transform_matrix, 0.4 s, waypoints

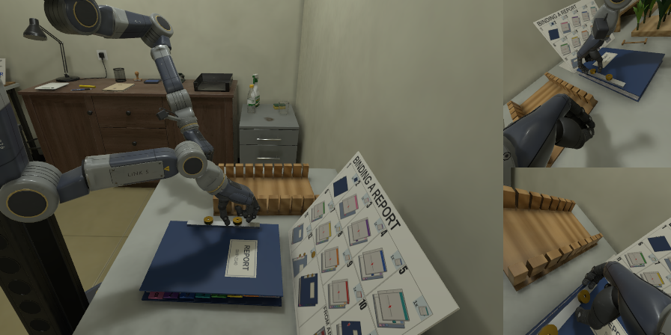R 509 -43 62, 0 -1 -100, 94 34 0, 42, tips 14 18 124, 24 75 125, 6 75 125, -10 40 65, -21 40 58. L 370 144 98, -21 -21 -96, -85 52 7, 0, tips 15 -42 124, 22 -51 126, 4 -49 125, -12 -51 122, -28 -53 109. Base. Camera 519 -672 561, 4 88 -48, 100 -4 1
right matrix: -0.338 0.941 0.001 0.509 0.941 0.338 -0.011 -0.043 -0.011 -0.003 -1.000 0.062; gripper: 0.042; thumb: 0.014 0.018 0.124; index: 0.024 0.075 0.125; middle: 0.006 0.075 0.125; ring: -0.010 0.040 0.065; little: -0.021 0.040 0.058
left matrix: -0.488 -0.849 -0.205 0.370 -0.826 0.525 -0.208 0.144 0.284 0.068 -0.956 0.098; gripper: 0.000; thumb: 0.015 -0.042 0.124; index: 0.022 -0.051 0.126; middle: 0.004 -0.049 0.125; ring: -0.012 -0.051 0.122; little: -0.028 -0.053 0.109
base: 0.000 0.000 0.000

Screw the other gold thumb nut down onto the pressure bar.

right matrix: -0.893 0.451 0.000 0.510 0.451 0.893 -0.003 -0.044 -0.002 -0.002 -1.000 0.061; gripper: 0.039; thumb: 0.015 0.020 0.124; index: 0.024 0.072 0.125; middle: 0.006 0.073 0.125; ring: -0.010 0.040 0.066; little: -0.021 0.039 0.060
left matrix: -0.488 -0.849 -0.205 0.370 -0.826 0.525 -0.207 0.144 0.283 0.069 -0.957 0.098; thumb: 0.015 -0.044 0.123; index: 0.021 -0.049 0.125
